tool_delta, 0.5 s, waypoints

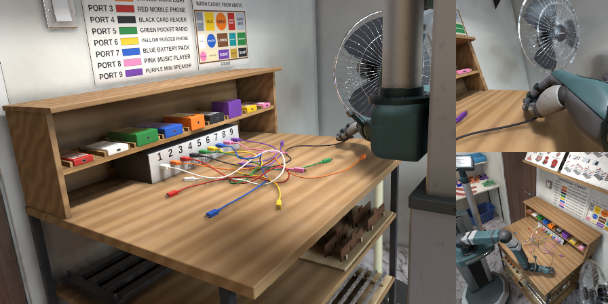R 337 306 1262, -58 52 62, 59 -26 77, 0, tips 17 40 124, 23 50 124, 6 57 126. Base. Camera 1117, -2 25 97, 100 8 0

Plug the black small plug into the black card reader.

R513505550504501497500t499517493i498494497m500490495 B500500500
